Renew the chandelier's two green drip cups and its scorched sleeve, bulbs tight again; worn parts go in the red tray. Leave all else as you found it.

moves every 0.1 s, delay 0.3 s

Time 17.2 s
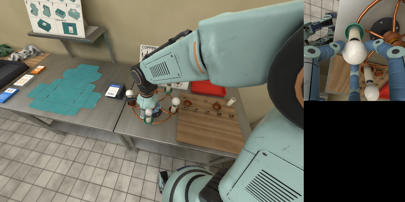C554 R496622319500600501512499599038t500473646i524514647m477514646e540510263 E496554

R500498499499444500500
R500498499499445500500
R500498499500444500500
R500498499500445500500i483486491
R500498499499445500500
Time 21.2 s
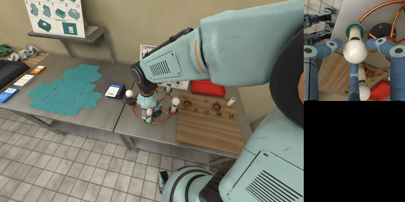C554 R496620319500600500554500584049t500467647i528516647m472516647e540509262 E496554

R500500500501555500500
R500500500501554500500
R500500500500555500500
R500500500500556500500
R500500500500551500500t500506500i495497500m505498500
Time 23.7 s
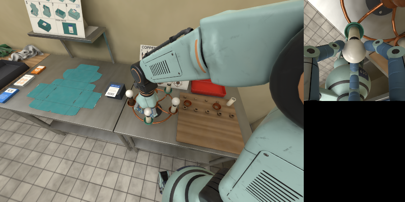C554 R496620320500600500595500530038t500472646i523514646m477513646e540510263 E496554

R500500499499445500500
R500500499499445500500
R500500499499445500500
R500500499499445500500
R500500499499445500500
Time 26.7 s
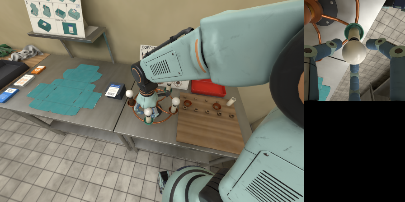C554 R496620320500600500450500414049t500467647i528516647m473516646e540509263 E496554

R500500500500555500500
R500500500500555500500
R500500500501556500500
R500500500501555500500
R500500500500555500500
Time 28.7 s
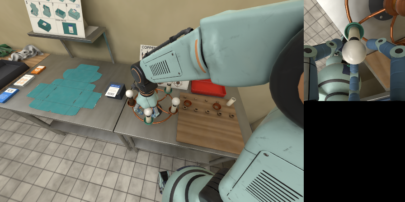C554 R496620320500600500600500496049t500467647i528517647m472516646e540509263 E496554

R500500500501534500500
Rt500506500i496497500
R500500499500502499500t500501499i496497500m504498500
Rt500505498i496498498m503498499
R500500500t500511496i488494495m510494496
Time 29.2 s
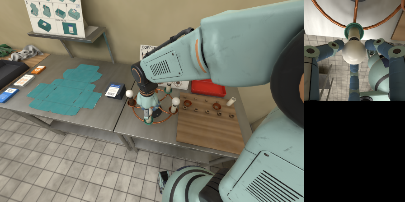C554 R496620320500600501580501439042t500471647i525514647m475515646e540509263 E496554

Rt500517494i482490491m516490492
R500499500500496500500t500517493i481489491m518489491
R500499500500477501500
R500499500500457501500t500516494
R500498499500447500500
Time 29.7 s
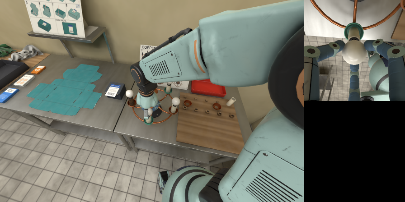C554 R496621320500600500581500441038t500473646i524514646m476514646e540510263 E496554

R500498499499445500500
R500498500499444500500
R501498500500444500500
R500498499500444500500
R500498499499445500500
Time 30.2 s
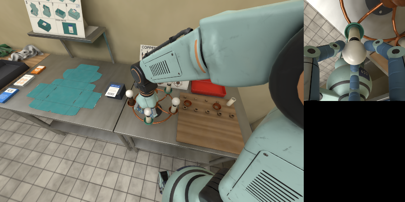C554 R496621320500600500596500529038t500473646i523514646m476514646e540510263 E496554

R500498500499444500500
R501498500499445500500
R501498499500445500500
R500498499500445500500
R500498500499445500500
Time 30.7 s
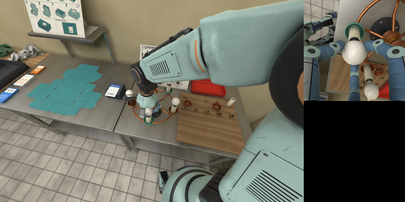C554 R496620320500600500523500597038t500473646i523514646m477514646e540510263 E496554

R500498500499445500500
R500498500499444500500
R501498499500444500500
R500498499500444500500
R500498500499445500500i483487492
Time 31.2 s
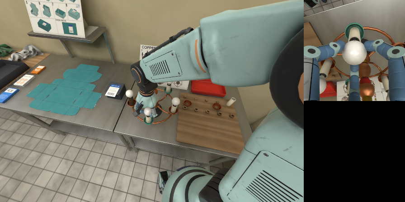C554 R496620320500600500429500570038t500473646i523514646m476514646e540510263 E496554

R500498500499445500500
R500498499500445500500
R500498499500444500500
R501498500500445500500
R501498500500446500500
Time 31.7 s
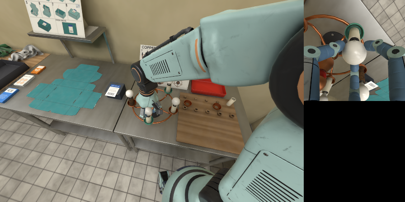C554 R495620319500600500407500463038t500473647i523514646m476514646e540509262 E496554

R500498499500445500500
R500498499500444500500
R500498500500444500500
R500498500500445500500
R500498500499448500500t500512495i487490494m513491494
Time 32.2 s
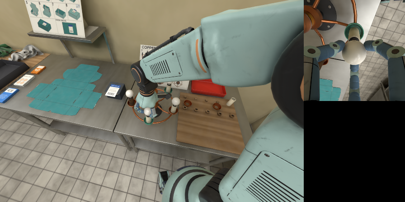C554 R495620319500600500483500401038t500473647i523514646m476514646e540509262 E496554

R500498500500468500500t500504499i495497499m505497499
R500498500500493500500t500499500i501501500m499500500
R500498500500519500500t500497500i503501500m497502500
R500499500500538500500t500496499i503502499m496502499
R500500500501547500500
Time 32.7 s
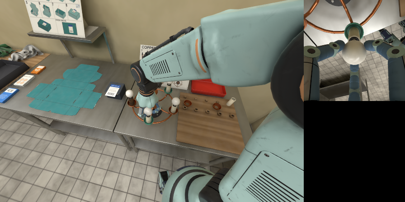C554 R495620320500600500536500407042t500471647i525515647m475515647e540509262 E496554

R500500500501548500500t500498500m499500500
R500500499500548500500i501501500
R500500499500548500500i501500501m500500501
R500500500500549500500
R500500500500549500500i501500500
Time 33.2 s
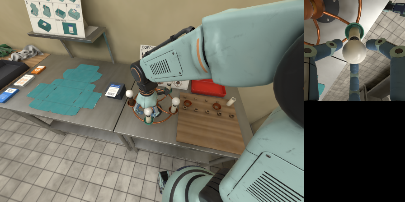C554 R495619320500600500460500408048t500467647i527516646m472516646e540509262 E496554

R500500500500548500500m499500500
R500500500500548500500
R500500500500548500500
R500500500500545500500t500505500i496498500m504498500
R500500500500529500500
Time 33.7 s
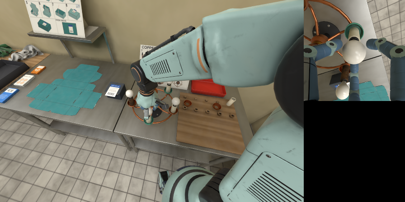C554 R495619319500600500401500484049t500467647i528516646m471516647e540509262 E496554

R500500501500512500500t500505500m504498500
Rt500501500i496498500m501500500
R500500500t500502500i499499500m501499500
Rt500507497i492495497m508495497
Rt500513495i485491493m516490493
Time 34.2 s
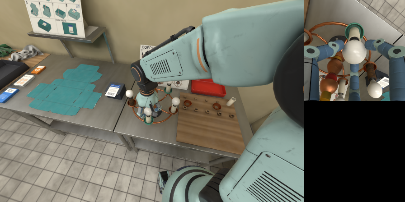C554 R495619320500600500402500520041t500472647i525514647m475515647e540509262 E496554

R500500500500496500500t500516494i481489491m520488491
R500500500500479500500
R500499500500462500500t500515494
R500499500500454500500
R500499500500451500500
R500499500500451500500
R500499500500452500500
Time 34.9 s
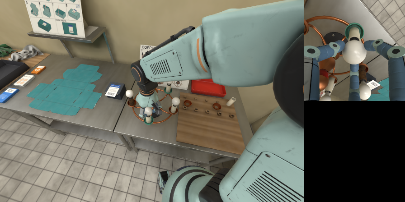C554 R496619320500600500404500472039t500473646i523514646m476514646e540509262 E496554

R500499500500452500500
R499499500499451500500
R499498500499451500500
R500498500500452500500
R500498499500452500500
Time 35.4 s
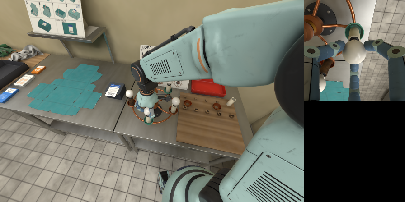C554 R495619320500600500464500407039t500473646i524514646m476514646e540509262 E496554

R500498499500455500500
R500500500500472500500
R500501500500490500500
R500500500
hold
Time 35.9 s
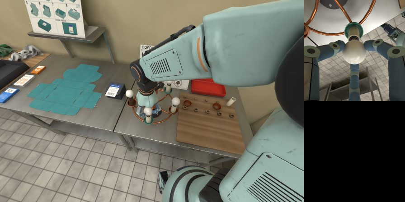C554 R495619320500600500538500407039t500473646i524514646m476514646e540509262 E496554

hold
hold
R500492500
R500483500
R502475500500501500500
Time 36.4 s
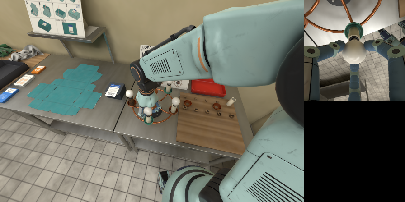C554 R496618320500600500541500409039t500473646i524514646m476514646e540509262 E496554

R507470502500503500500
R519467505500507500500
R531467508499511500500
R541474510499514500500
R547481512500516500500
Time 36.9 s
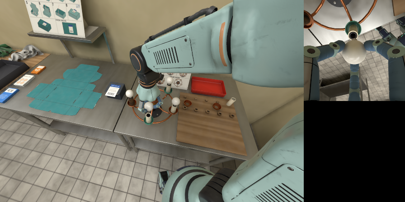C554 R500605321500600501536501407039t500473646i524514646m476514646e546507256 E496554

R550488513500517499500
R551493513500518499500
R552498513500519499500
R552501513500519499500
R551505513500518499500
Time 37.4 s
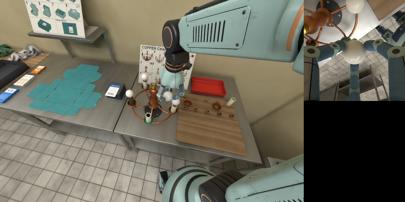C554 R524595327499600500508500400039t500473646i524514646m476514646e551506249 E496554

R551507514500518499500m518488491
R551510514500517498500
R551513513500517498500
R550516512500516499500
R549518512500516499500
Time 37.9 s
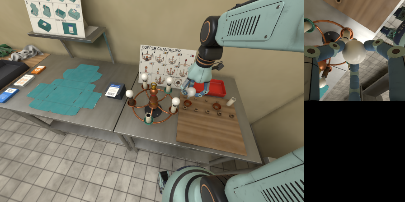C554 R552598334499600500474500403039t500473646i524514646m476514646e552506252 E496554

R547521512500515499500
R546524512501514499500
R544529512501513499500
R542533511500512499500
R537537510500510499500
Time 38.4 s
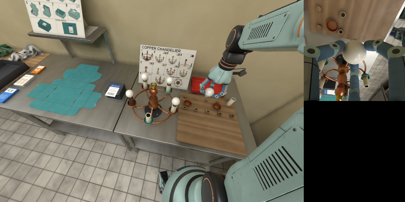C554 R580609341499600500445500416039t500473646i524514646m476514646e557509264 E496554

R533541508500509499500
R526545507501508499500
R518547505501506499500
R509541502500503499500
R503531501500502499500
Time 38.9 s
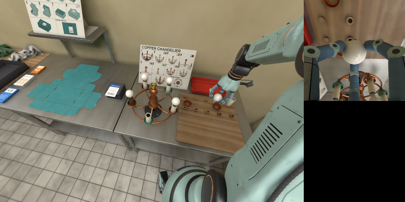C554 R597628345499600500432499426039t500473646i523514646m476514646e567517280 E496554

R501517500
hold
hold
hold
hold
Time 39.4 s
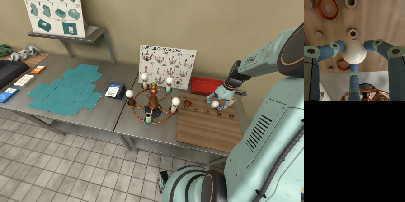C554 R600641346500600500430500429039t500473646i524514646m476514646e571522287 E496554

R499507502
R499513503
R499516503
R499516503
R499516501
R500515500
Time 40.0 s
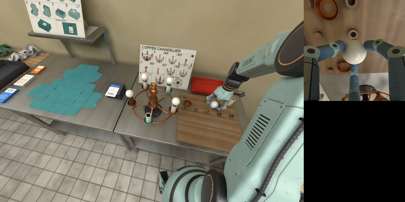C554 R599646347500600500430500429039t500473646i524514646m476514646e572524290 E496554

R500512500
R500509500
R500507500
R500508500
R500508500
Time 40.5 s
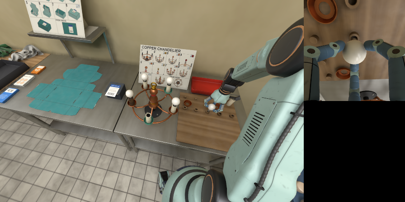C554 R599653347500600500430500429039t500473646i524514646m476514646e573527294 E496554

R500507500
hold
hold
R500500500
hold
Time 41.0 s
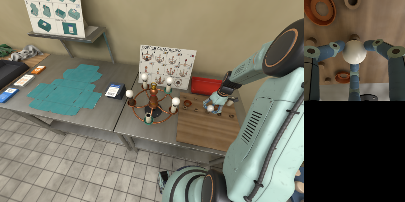C554 R599657347500600500430500429039t500473646i524514646m476514646e574529296 E496554

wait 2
R500500500500499500500t500508497i491494496m509494496
Rt500501500i499500500m501500500
Rt500498500i502501500m498501500
R500498500t500496500i503502500m497502500
R500486500t500492500i507504500m494503500
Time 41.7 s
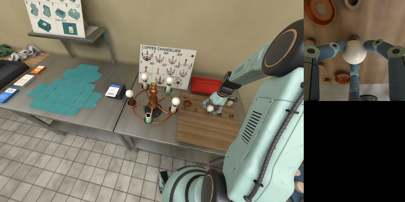C554 R599657347500600500430500428040t500472646i524514646m475514646e574529296 E496554

R500471500t500492500m494503500
R498458500500499500500t500495500m496502500
R494452499500498500500t500505500i497498500m504498500
R486451496500496500500t500505499i495497499m505497499
R478452494500494500500t500504500i497498500m504498500
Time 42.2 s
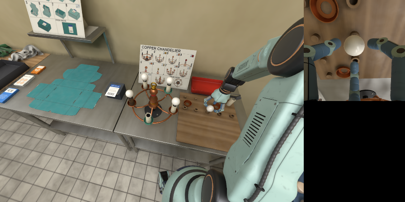C554 R598643347500600500431500427057t500463647i531518646m469518647e571524290 E496554

R469456492499492500500t500501500i499499500
R462462490499490500500t500505499i495497499m506496498
R458467489499488501500t500501500i498499500m502499500
R455472488499487501500t500505499i493496498m507496498
R451476488500486501500t500501500i499499500m501500500
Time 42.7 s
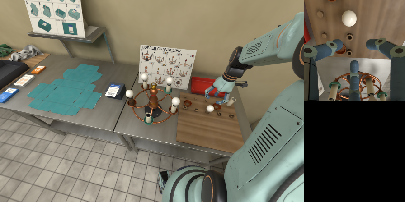C554 R583619343501600501442501418042t500471646i526515646m475514646e561513273 E496554

R450480487500486501500t500499501i502501501m498501501
R448484486499485501500
R448487486499484501500
R447490487499483501500
R446493486500482501500
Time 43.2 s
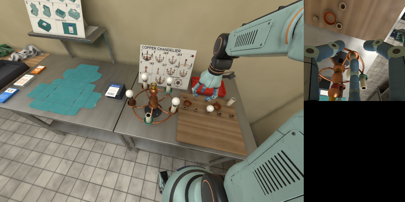C554 R556607336501600500466501406042t500470647i525515646m475514646e553507258 E496554

R445496486500481501500
R446499486499481501500
R446503486499482501500
R446507486499482501500
R446512486500482501500
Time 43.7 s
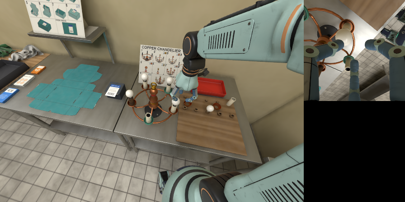C554 R530604329501600500496501400043t500470647i526515646m475515646e550506252 E496554

R448518487500483501500
R453527488499484501500
R461536490499487501500
R474546494500491502500
R487550497500495502500t500506500i496498500m504498500
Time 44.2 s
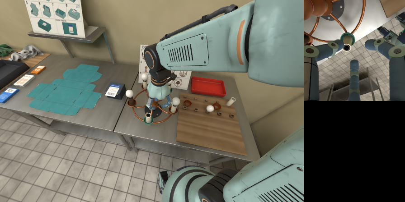C554 R503612321501600500527500404043t500470647i526515646m475515646e544508258 E496554

R496543499
R499530500t500506500i496498500m504498500
R500515499t500506500i496498500m504497500
R500506499t500506500i496498500m504497500
Rt500506500i496498500m504497500
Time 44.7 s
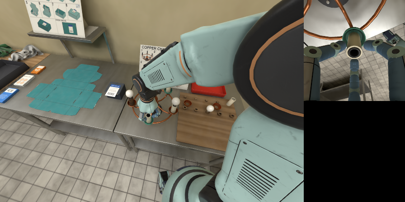C554 R495635320500600500536500407033t500476647i522513646m479513646e535513269 E496554

Rt500500499i496497500m504498500
Rt500503499i499499500m501500500
Rt500507497i495496497m506497497
Rt500512496i490494495m511494495
Rt500514494i486492493m514492493
hold
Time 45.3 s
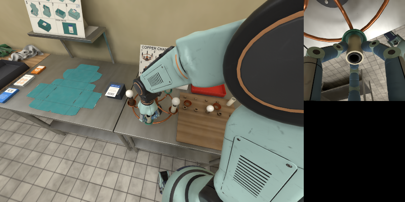C554 R495635320500600500536500407026t500480647i519511646m482510647e535513270 E496554

hold
R501489500t500512495
R501478500
R500472500
R500472500
